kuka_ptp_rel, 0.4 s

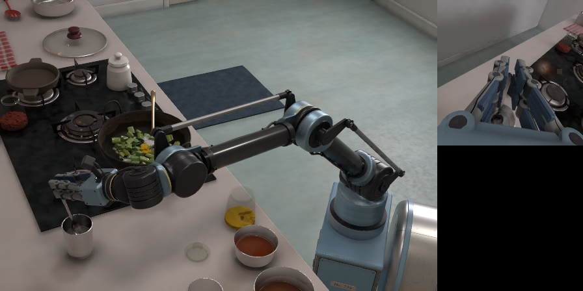R joints -57 45 82 -67 68 -99, 973 715 1126, 92 -14 -37, -16 -99 0, 12. Camera 310 1741 2144, 21 -77 -60, -95 -29 5

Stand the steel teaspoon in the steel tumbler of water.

PTP_REL {A1 0.43, A2 -0.07, A3 3.94, A4 3.90, A5 0.07, A6 -1.65}
GRIP(0.0)
